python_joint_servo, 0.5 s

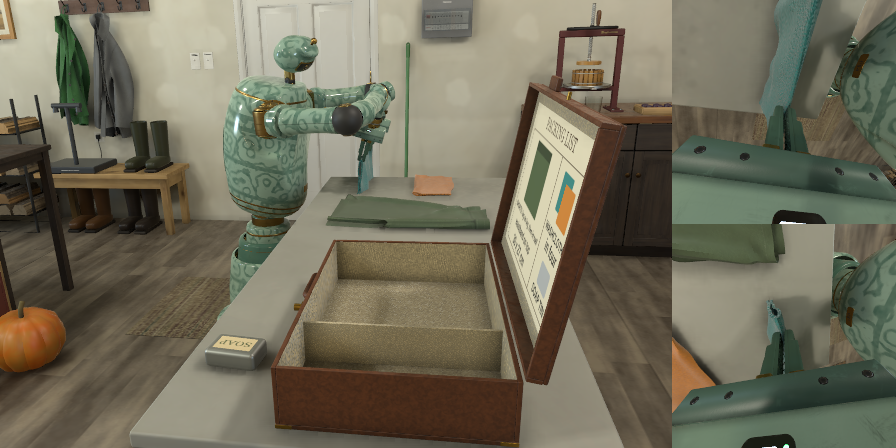R joints 108 33 -86 116 149 -111 29, 384 -99 131, -28 9 -96, -96 -3 28, 4. L joints 106 36 -84 117 -106 112 -43, 387 92 131, -27 -9 -96, -96 -1 27, 4. Torso joints 208. Base. Camera 632 -2091 546, -16 94 -31, 99 16 -4
right.servo_j([1.893, 0.577, -1.509, 2.025, 2.594, -1.938, 0.508])
right.gripper.move(0.004)
left.servo_j([1.850, 0.626, -1.466, 2.044, -1.843, 1.963, -0.749])
left.gripper.move(0.004)
torso.move(0.208)
base.move(0.000, 0.000, 0.000)

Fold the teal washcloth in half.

right.servo_j([1.814, 0.528, -1.543, 1.812, 2.618, -1.998, 0.377])
right.gripper.move(0.002)
left.servo_j([1.808, 0.569, -1.548, 1.823, -1.832, 1.967, -0.922])
left.gripper.move(0.003)
